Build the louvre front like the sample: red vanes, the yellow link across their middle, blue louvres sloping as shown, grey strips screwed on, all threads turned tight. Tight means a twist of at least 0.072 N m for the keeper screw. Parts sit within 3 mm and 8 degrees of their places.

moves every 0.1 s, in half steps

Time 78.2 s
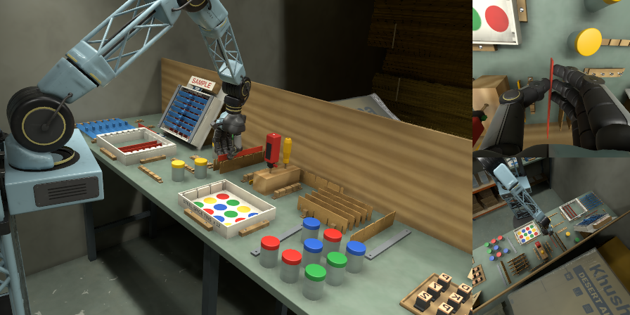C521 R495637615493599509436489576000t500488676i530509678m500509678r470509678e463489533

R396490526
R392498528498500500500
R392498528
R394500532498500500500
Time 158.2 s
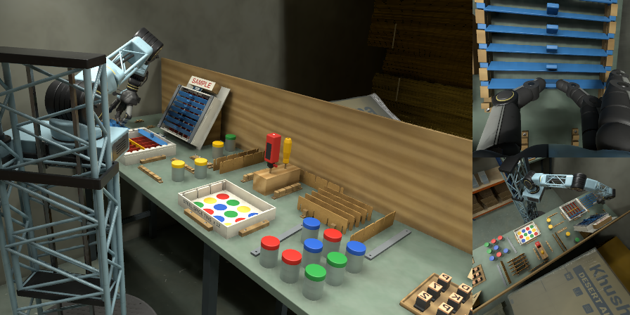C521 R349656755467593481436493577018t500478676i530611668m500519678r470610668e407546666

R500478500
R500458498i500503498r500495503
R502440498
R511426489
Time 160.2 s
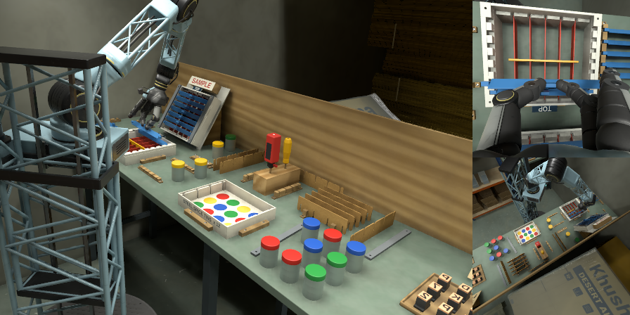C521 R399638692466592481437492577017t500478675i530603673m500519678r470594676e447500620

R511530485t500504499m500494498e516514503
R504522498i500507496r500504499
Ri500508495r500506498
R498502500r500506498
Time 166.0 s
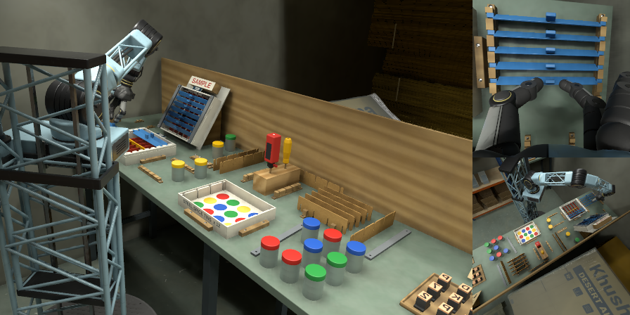C521 R343650749467592481437493577030t500472676i530623659m500526678r470625657e406538664

hold
hold
R500500500
hold
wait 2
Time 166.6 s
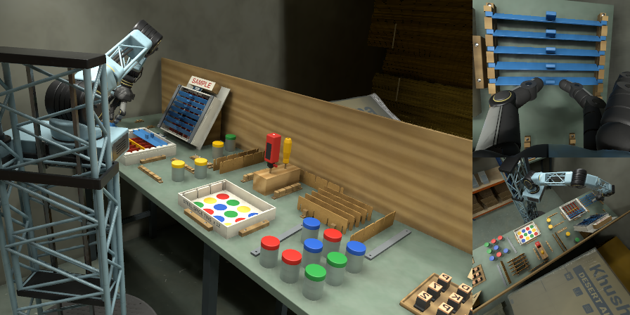C521 R343650749467592481437493577030t500472676i530623659m500526678r470625657e407538664

R498512498
R496524496500498500500
R496528496
R498524500
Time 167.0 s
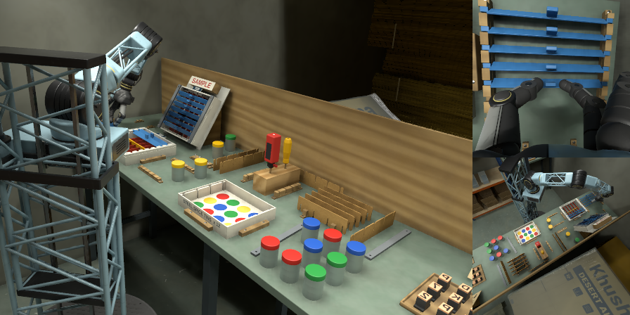C521 R342655749467592481436493577030t500472676i530623659m500526678r470625657e406540665

R500514500
hold
hold
Rt500502500i500502498m500497500
Rt500505500m500494500
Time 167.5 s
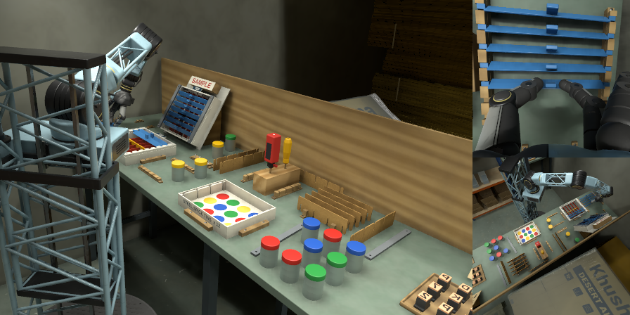C521 R342656749467592481436493577028t500473676i530622659m500524678r470625657e406541665

hold
Rt500505500m500494500
Rt500502500m500499500
Rt500503499i500502498m500494498r500498501
Rt500504498i500498502m500493497r500493506
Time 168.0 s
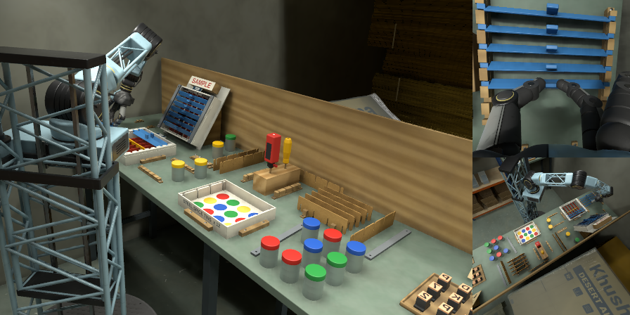C521 R342656749467592481436493577020t500477676i530622660m500520679r470624657e406541665

Ri500495504r500493506
Rt500505499i500494505m500493498r500492506
Ri500495504r500492506
Ri500497502r500492506
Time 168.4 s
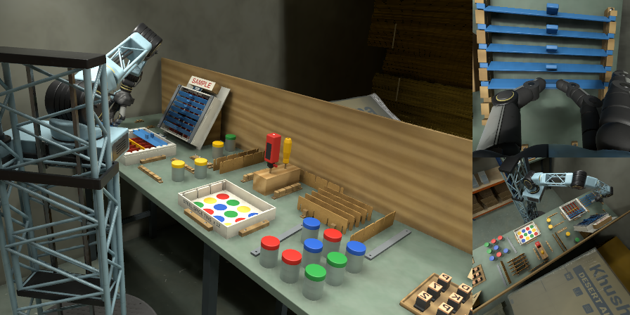C521 R342656749467592481436493577018t500478676i530615665m500519678r470615665e406542665

Rr500492505
Rr500492505
R500498500i500497502
R500486500i500496503r500495503
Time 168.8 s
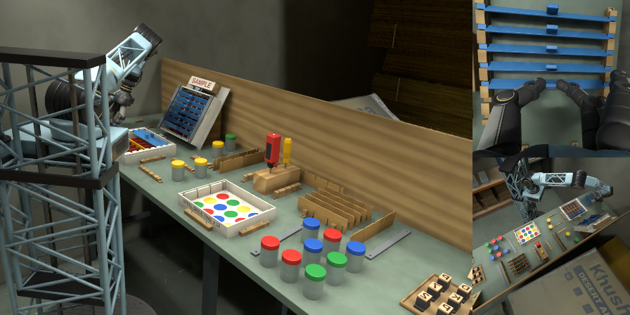C521 R342656749467592481436493577018t500478676i530612667m500519678r470606671e406541665

R500470500
R502448498
R504430496i500501499
R516422480
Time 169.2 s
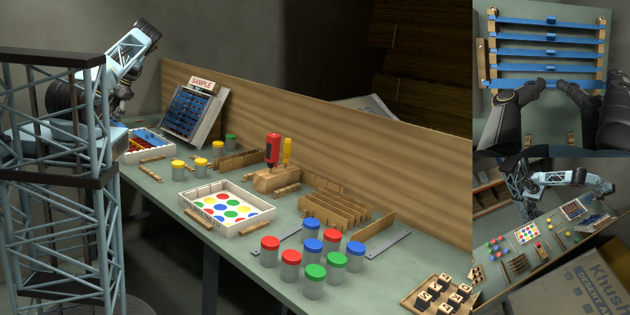C521 R343646748467593481436493577018t500478676i530609670m500519678r470603672e406535663

R534428459
R554454437i500498501m500492497
R563480422t500506498i500495503m500490497r500497501
R567498418i500494504m500489496r500495502e570448447
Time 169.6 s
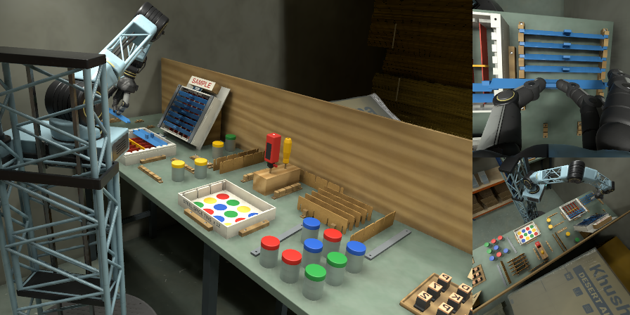C521 R353636736467593482436493577018t500478676i530608670m500519678r470602673e416520653

R569500417t500508497i500493504m500488496r500495503
R571500417t500509497m500487495r500496502
R569500417t500510496m500485494r500497502
R567500418i500496502r500497501
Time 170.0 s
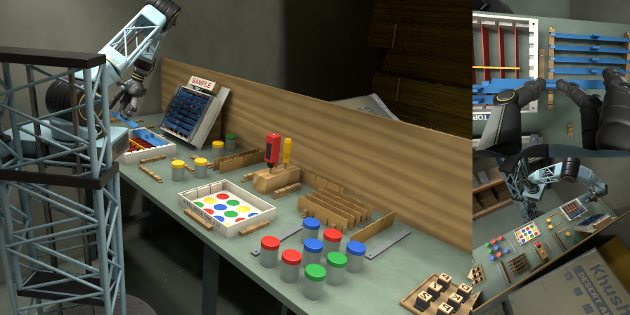C521 R367636719467593482437492577017t500478676i530601673m500519678r470597676e429509641

R569500417
R569500417t500507497i500496502m500488495
R569500417496500500500t500508497m500486495
R569498417t500509497i500498501m500485495
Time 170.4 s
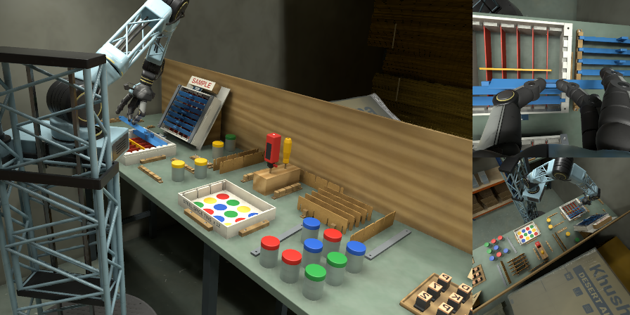C521 R382636701466592482437492577017t500478676i530598675m500518678r470594676e438501628

R567502420t500508497i500498500m500487495e543476440
R554512435m500489496e536488455
R538526454t500506498i500498501m500490497
R518530478t500505498m500492497
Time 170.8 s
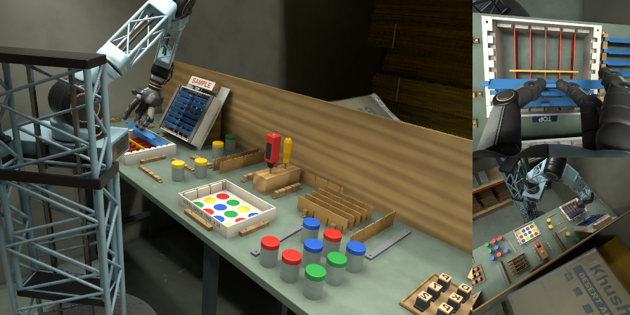C521 R393638687466592481437493577017t500478676i530595676m500519678r470594676e446497618

R505528493t500504499i500502499m500494498r500503499
R500516500i500504498r500505498
Ri500505497r500506497
R500500500i500505498
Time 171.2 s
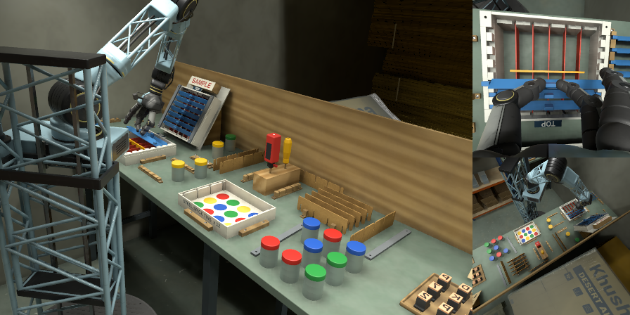C521 R394642686466592480437493577018t500478676i530598675m500519678r470599675e447499619

hold
hold
Ri500501499r500502499
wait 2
R502504500505500506500
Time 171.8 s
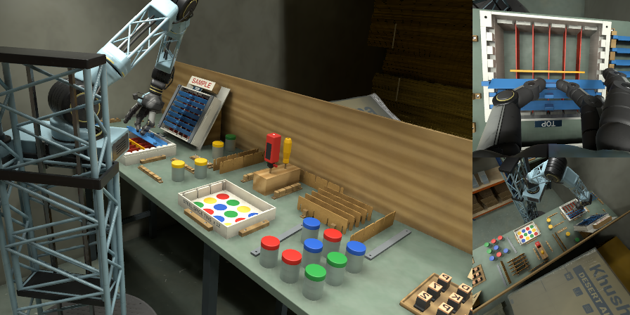C521 R394642686466592480437493577018t500478676i530602673m500519678r470602673e446499619

R504510498507500507500
R504514498505500506500t500505498m500493497
R500514500m500493498
R500510498
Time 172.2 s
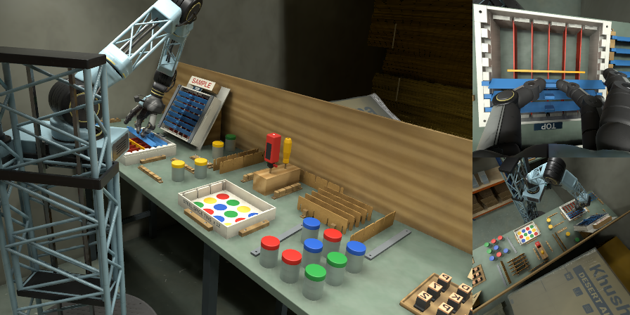C521 R394645686463591483437489577018t500478676i530602672m500519678r470602672e450502618

R504506496
R502504498498500498500t500504499
R500506502496500496500
R498510502494500497500
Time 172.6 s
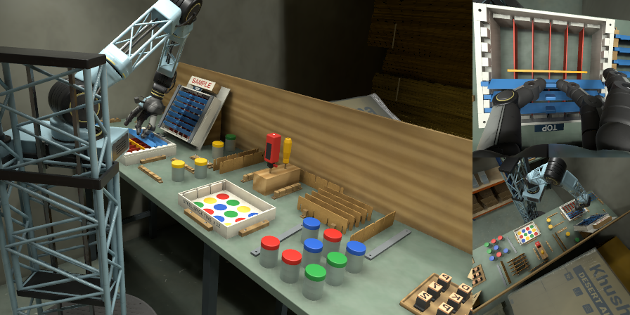C521 R395646686464592482437491577018t500478676i530602672m500519678r470602672e449502620

R498508500496500496500
R498504500
hold
R500500500
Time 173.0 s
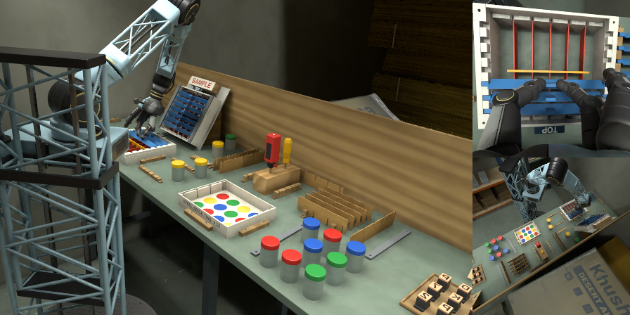C521 R394647685465592480437493577018t500478676i530602672m500519678r470602672e448503621

hold
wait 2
Rt500502499m500497499
Rt500501500m500499500
Rt500499500m500501500
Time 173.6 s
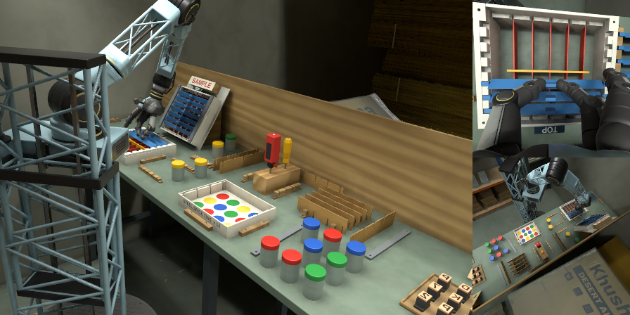C521 R394647686465592480437493577019t500478676i530602672m500520679r470602672e448503621

Rt500499500
Rt500499500m500501500
Rt500498500m500501500
Rt500495500i500501499m500505500r500501499
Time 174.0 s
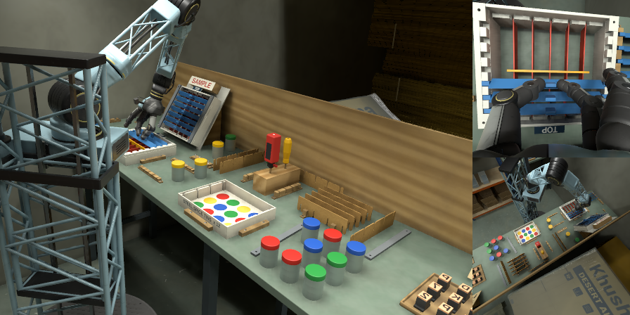C521 R394647686465592480437493577022t500476676i530602672m500521679r470602672e448503621

Ri500511493r500512493
Rt500497500i500517489r500515491
Ri500517489r500514490
Ri500511492r500511491
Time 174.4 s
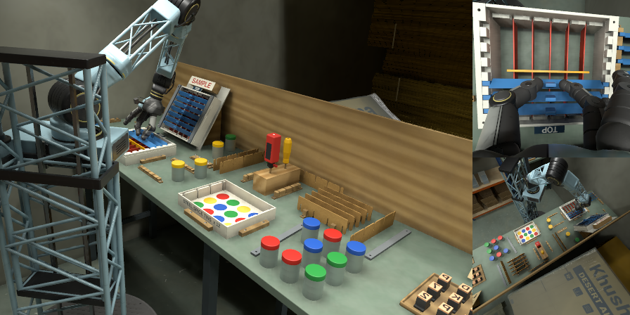C521 R394647686465592480437493577030t500472676i530618663m500525679r470616664e448503621

Ri500506495r500508493
Ri500503497r500506495
Ri500504496
R500492500i500505496r500502499
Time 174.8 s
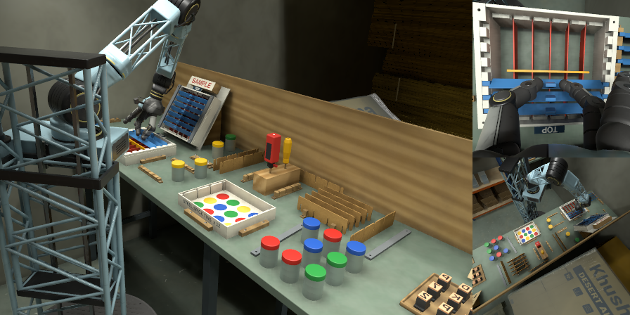C521 R394647686465592480437493577030t500472676i530621660m500526679r470623658e448503621

R500480500
R496462502
R491444509i500501499
R472446529
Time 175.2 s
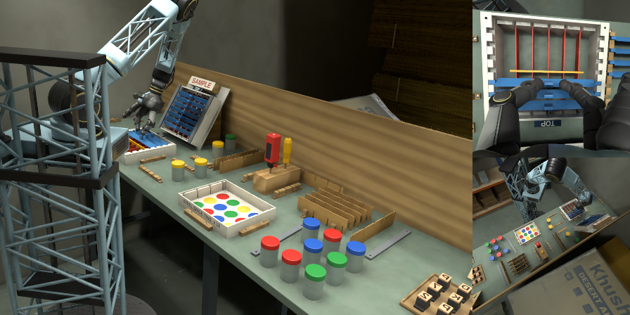C521 R393640686466592480437493577030t500472676i530625657m500526679r470625657e446498619

R447468553
R426490571
R421498576
R422500573
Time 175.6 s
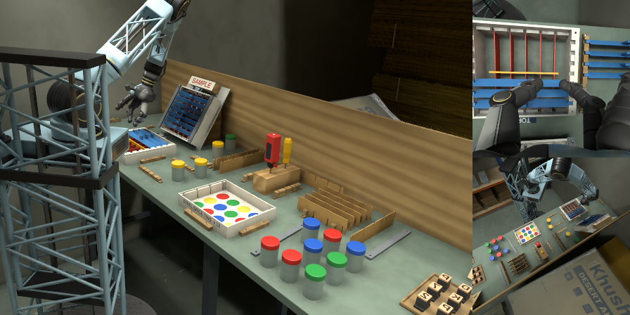C521 R380636700466592480437493577030t500472676i530625657m500526679r470625657e438501628

R425500575e459534558
R425502575502500500500e457536556
R425500575e451536555
R423500575502502500500e447536553
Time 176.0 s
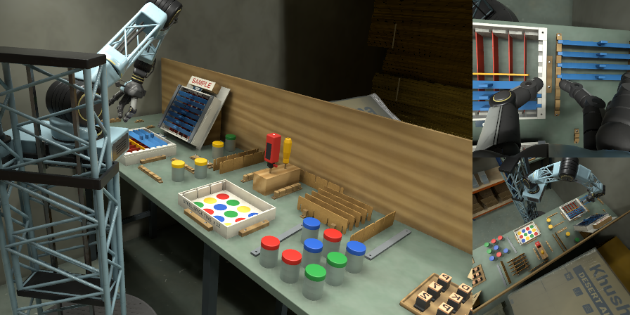C521 R364636716466592480436494577030t500472676i530625657m500526679r470625657e428509641

R423500575e444538551
R423500575504500500500e442542551
R423500575e440544550
R426506573e438550548
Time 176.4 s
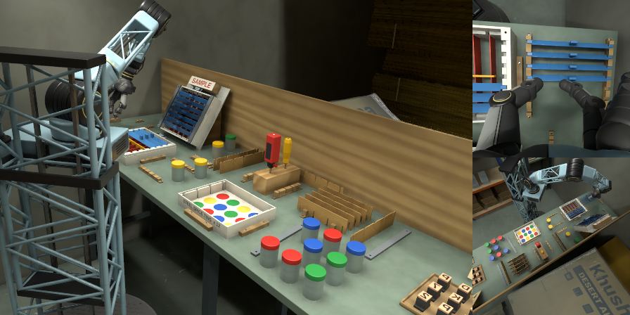C521 R347636732466592480436493577030t500472676i530625657m500526679r470625657e416519652

R430520569502502500500e438558548
R448540551
R474558526
R495560509
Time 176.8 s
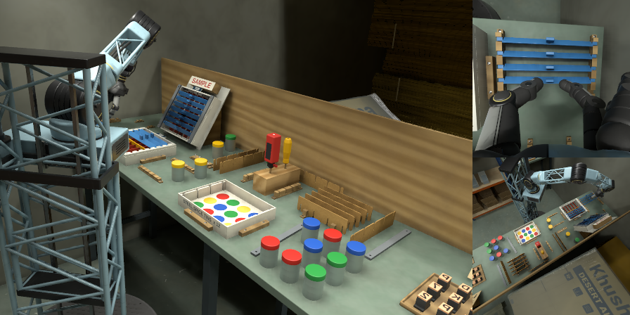C521 R336643743467592480437493577031t500472676i530625657m500526679r470625657e405531661

R500546500
R500526500
hold
hold
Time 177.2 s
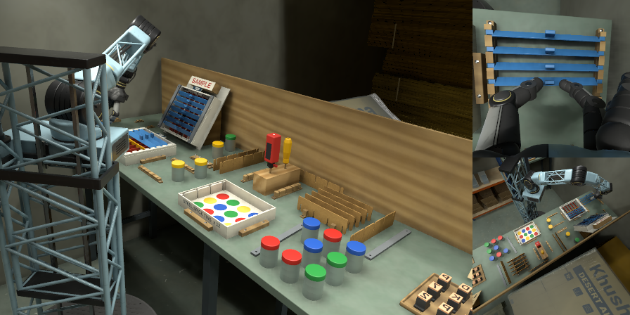C521 R336650743466592481437493577031t500472676i530625657m500526679r470625657e405534663

hold
hold
hold
R500512496500498498500
R499522494
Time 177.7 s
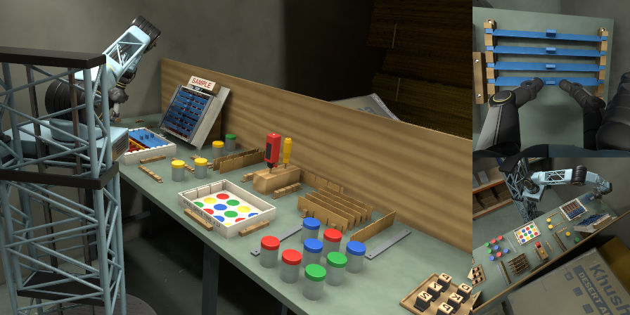C521 R336652743467593481436493577031t500472676i530625657m500526679r470625657e405534663

R497528494
R500522498
R502514500
hold
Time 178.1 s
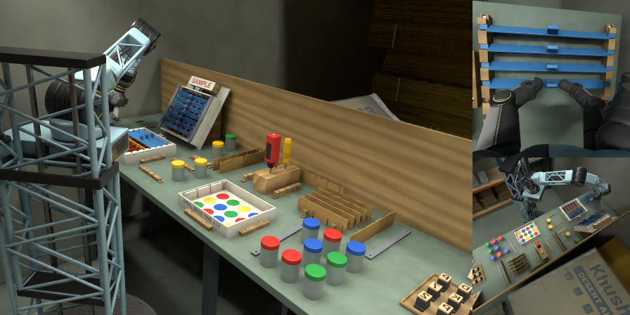C521 R336656742467592481436493577030t500472676i530625657m500526679r470625657e404537664

R500500500
hold
Rt500502500m500497500
Rt500506500m500493499
hold
Rt500506500m500494500
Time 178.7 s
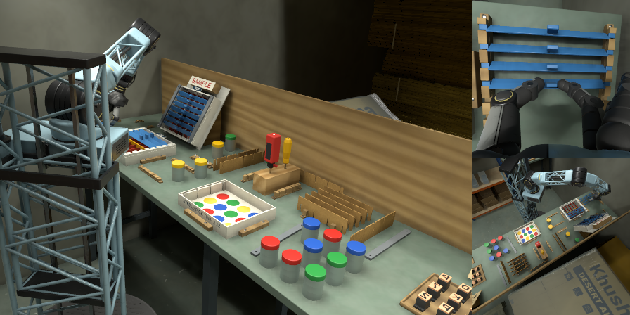C521 R336656742467593481436493577022t500476676i530625657m500521678r470625657e404537664

Rt500501499m500498499
Rt500503499i500497502m500494498r500498501
Rt500504498i500493506m500492497r500494505
Ri500493506m500494498r500493506
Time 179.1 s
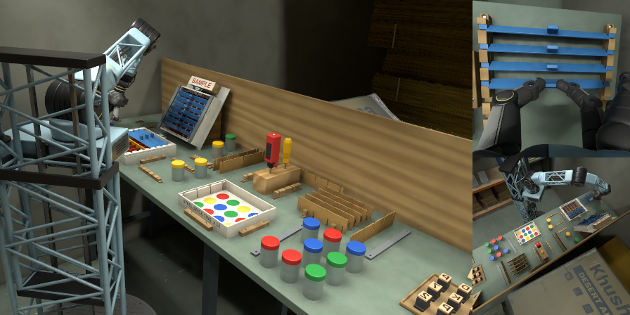C521 R336656742467593481436493577019t500477676i530622659m500519678r470622659e404537664

Rt500505499i500492506m500493498r500492506
Ri500492506r500492506
Ri500492506m500494498r500492506
R500496500i500492505r500492505
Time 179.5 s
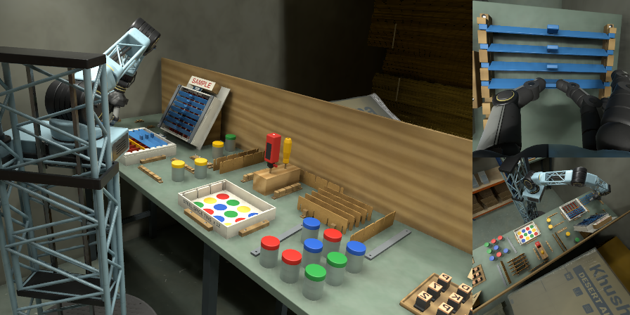C521 R336656742467593481436493577018t500478676i530613667m500519678r470613666e404537664

R500486500i500493505r500493505
R500470500
R502448498i500496502r500496502
R504430496i500499500r500499500
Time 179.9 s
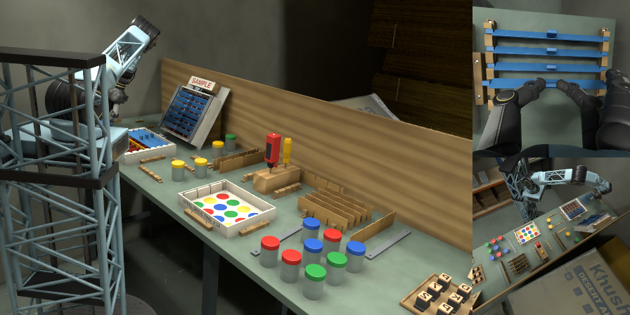C521 R336650742467593481436493577018t500478676i530606671m500519678r470606671e405533662

R516424478e526448472
R534430459i500498501r500498501e541436460
R555454439m500493497
R566480426t500506498i500495503m500491497r500495503
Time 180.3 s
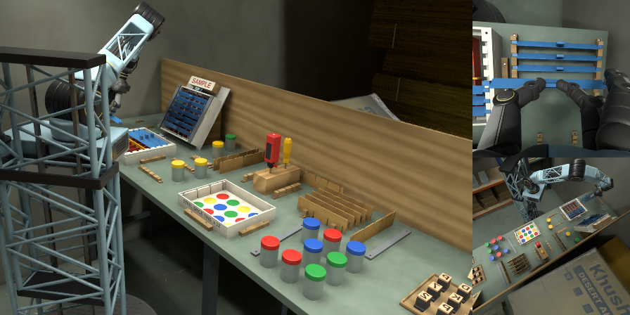C521 R343636735467593482436493577018t500478676i530604672m500519678r470604672e412519654

R569498421i500494503m500490496r500494503
R571500419t500508497i500494503m500489496r500494503
R571500417t500507498i500495502m500490497r500495502
R571500419498500502500t500506498i500496502m500492498r500496502
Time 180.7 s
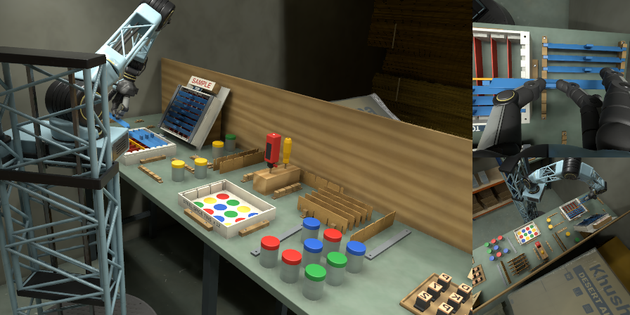C521 R358636717467593482437493577017t500478676i530597675m500519678r470597675e424508642

R571500419m500490497
R571500419496500500500t500507497m500488496e553470445
R569500419t500508497m500487495
R569502421t500509497m500486495
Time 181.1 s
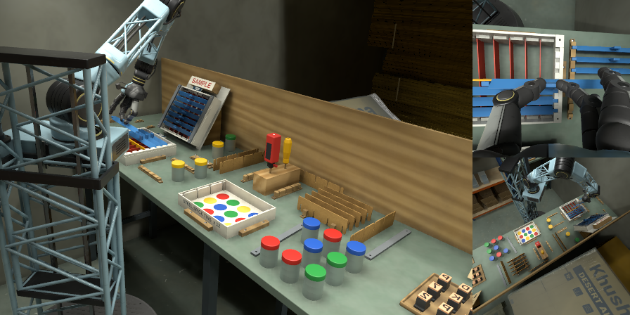C521 R373636700466592481437493577017t500478676i530595676m500519678r470595676e435501630

R569500421
R567502422t500508497m500487495
R555512439t500507498m500489496r500499500
R538526456t500506498m500490497
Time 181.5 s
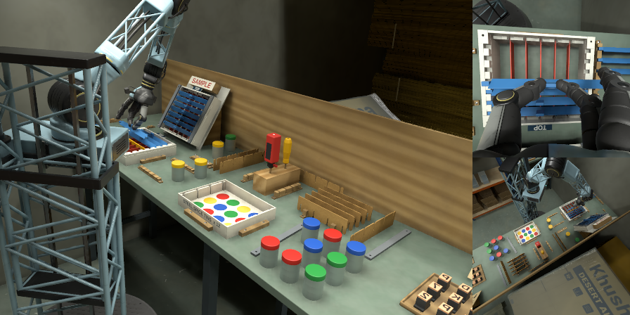C521 R386637684466592481437493577017t500478676i530595676m500519678r470595676e442495618

R520532478498500500500t500507498m500489496
R507528491t500504499m500493498r500501500
R502516500i500503498m500494498r500504498
Ri500505497r500506497
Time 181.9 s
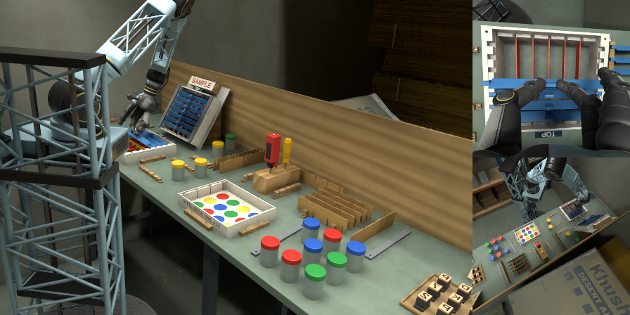C521 R389642681466592480437493577018t500478676i530595676m500519678r470595676e445497618

Ri500506497r500506497
Ri500505498
hold
hold
R500504500502500504500r500502499
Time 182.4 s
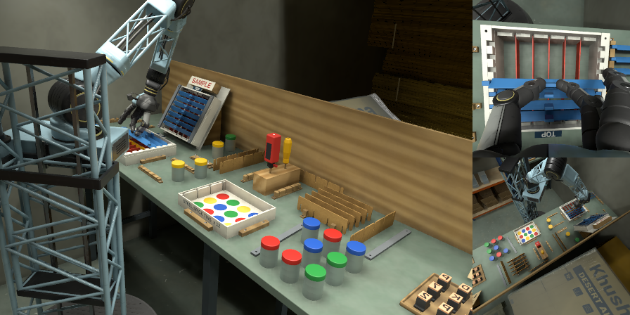C521 R389642681466592480437493577018t500478676i530602673m500519678r470601673e445497618

R502508498505500506500
R502514498504500504500
R502514498
R500510498
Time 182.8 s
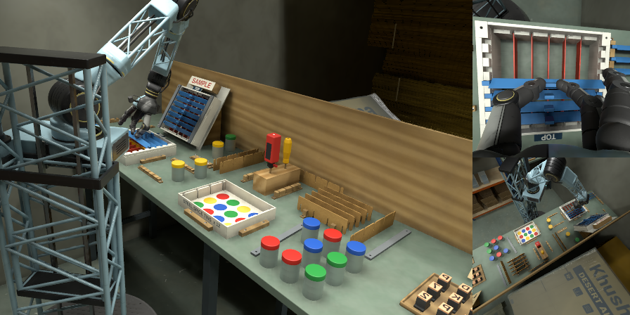C521 R389645681464592482437490577018t500478676i530602673m500519678r470602673e447499618

R502506496
R502506496498500498500
R500506500496500496500
R498508502493500495500
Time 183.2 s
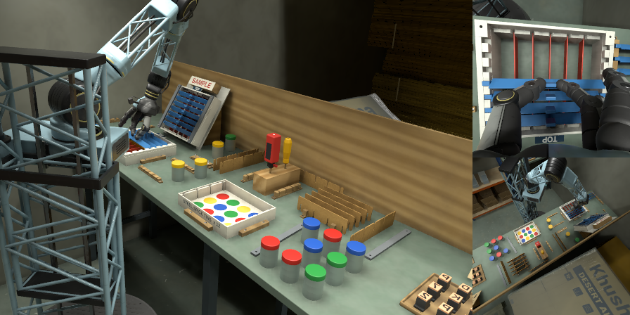C521 R389646681465592481437492577018t500478676i530602673m500519678r470602673e446499619

R498508502
hold
hold
hold
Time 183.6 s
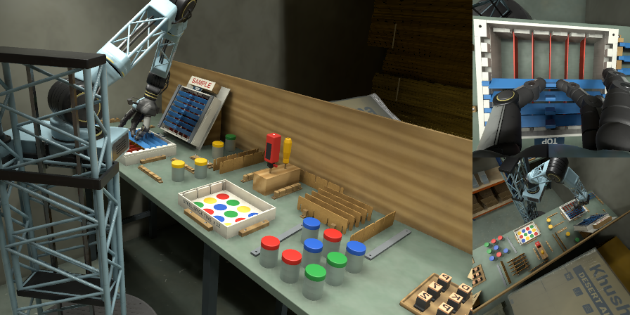C521 R389647681466592479437494577018t500478676i530602673m500519678r470602673e445500621

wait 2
R500500500t500502499m500497499
Rt500501500m500499500
Rt500499500m500501500
Rt500499500
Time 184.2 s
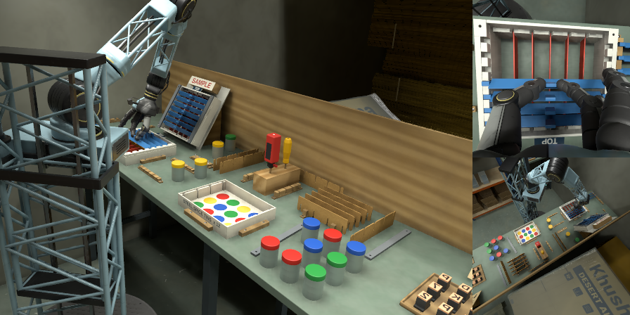C521 R389647681466592479437494577020t500477676i530602673m500520679r470602673e445500621

Rt500499500m500501500
Rt500498500m500501500
Rt500495500i500501499m500505500r500501499
Ri500512493r500512493
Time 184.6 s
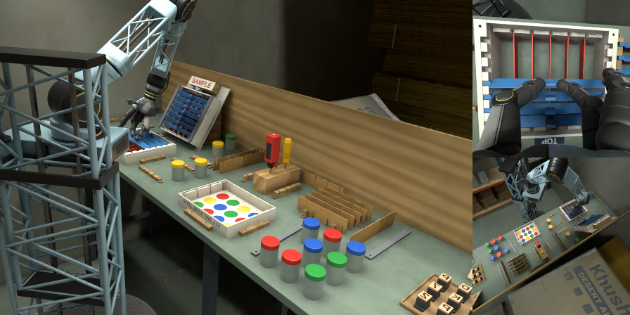C521 R389647681466592479437494577024t500475676i530602673m500522679r470602672e445500621

Ri500516489r500515490
Rt500499500i500516489r500515490
Ri500512491r500512491
Ri500508494
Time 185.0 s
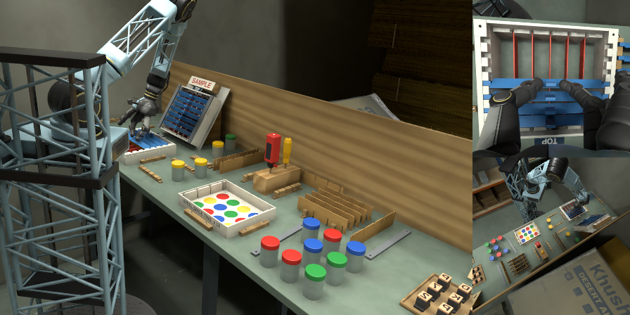C521 R389647681466592479437494577031t500472676i530620661m500526679r470620661e445500621

Ri500504496r500504496
Ri500502498r500502498
R500492500
R500478500r500505496
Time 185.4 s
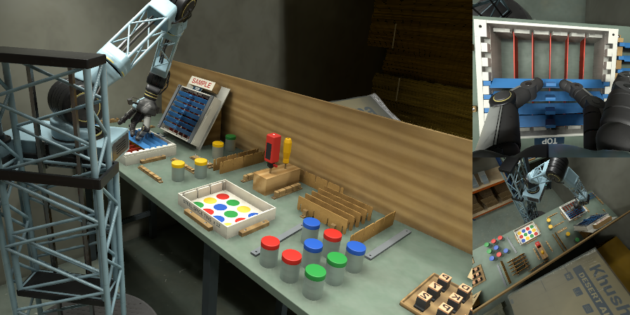C521 R389647681466592479437494577031t500472676i530621660m500526679r470621660e445500621

R496462502i500505496
R489444509r500503498
R471448529i500502498
R444470551e473506531
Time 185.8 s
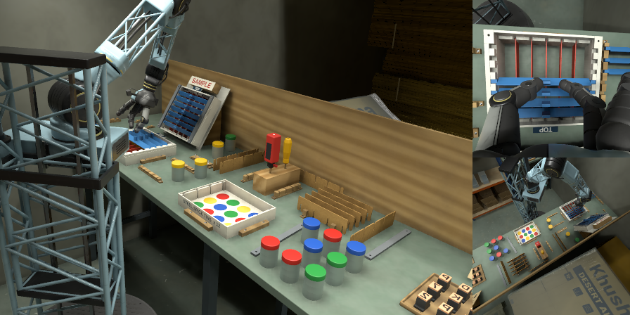C521 R388638683466592480437494577031t500472676i530625657m500526679r470626656e442494618

R426492569e467526553
R421498576e459530562
R418498574502500500500e457530560
R420500574
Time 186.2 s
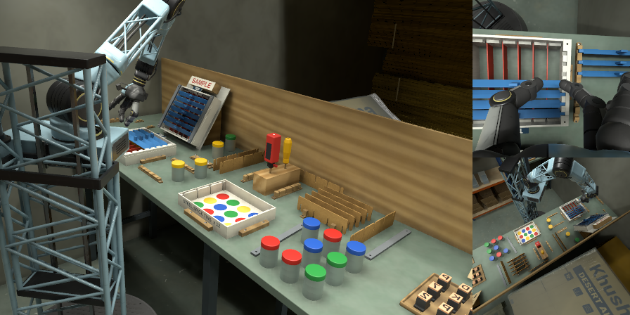C521 R370635699467592479437495577031t500472676i530624657m500526679r470624658e434500631

R422502573
R422500573
R420498572
R420500574
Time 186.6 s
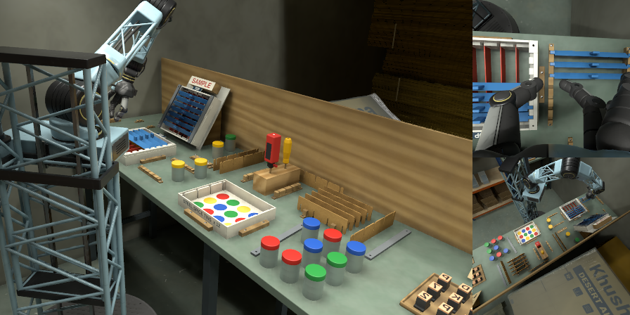C521 R353636715467592479437495577031t500472676i530624657m500526679r470624658e423508643

R422500573504500500500
R422500573
R424506571
R430520567
